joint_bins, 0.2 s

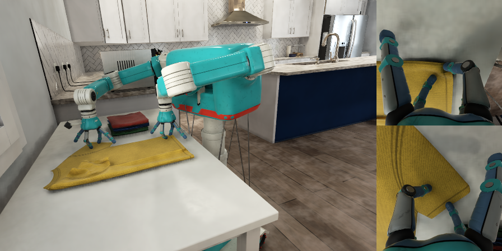R joints 65 48 -64 86 -103 85 11, 516 -245 14, 0 0 -100, -79 -62 0, 42, tips 0 -28 123, 96 0 108, 0 28 123, -96 0 108. L joints 91 5 -90 106 -101 76 -38, 236 -71 11, 1 1 -100, -93 -38 -1, 22, tips 0 19 120, 93 0 112, 0 -17 119, -91 0 113. Torso joints 384. Base. Camera 767 710 374, -61 -72 -32, -75 66 -6

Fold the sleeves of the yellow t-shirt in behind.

127 128 128 127 128 127 128 86 128 128 128 128 128 128 128 128 128 128 128 128 128 128 128 127 128 128 128 29 128 130 130 125 128 130 128 125 131 131 128 131 128 128 128 128
